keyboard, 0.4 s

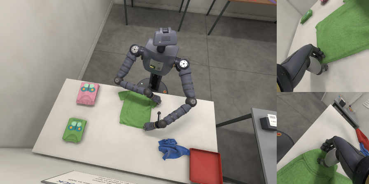R 194 1283 490, 0 100 0, 99 0 -17, 35, tips 15 22 124, 21 72 126, 4 72 125, -12 73 121, -28 75 110. L 106 1283 217, 0 100 0, 100 0 0, 28, tips 15 -25 124, 21 -68 125, 4 -68 125, -12 -69 122, -28 -71 109. Base. Camera 1298, 0 91 42, 100 -1 0

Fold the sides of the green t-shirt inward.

R> a2 x3 thumb 0 3 0 index 0 -2 0 middle 0 -1 0 ring 0 -7 0 little 0 -7 0 L> a1 x3 thumb 1 -4 -1 index 0 3 -1 middle 0 1 0 ring 0 6 0 little 1 5 0
